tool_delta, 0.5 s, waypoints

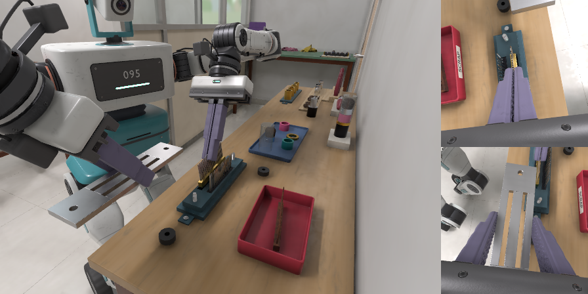R -134 203 312, 28 79 55, 89 0 -45, 51. L -18 250 453, -15 84 -52, -89 12 45, 1. Base. Camera 326, 1 45 89, 100 -2 0

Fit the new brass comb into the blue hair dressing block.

R501500499500500500490 L498501503500500500499
